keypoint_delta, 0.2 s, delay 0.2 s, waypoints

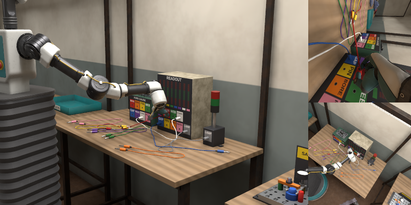R 68 484 1919, 61 60 52, -65 0 76, 2, tips 21 36 105, 18 60 107, 6 45 63, -10 43 56, -22 42 51. Base. Camera 1435, 0 21 98, 100 0 0

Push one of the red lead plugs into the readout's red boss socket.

R500501501506500493496500505t500494500i500505500m500500500r500500500l501499501 B500500500
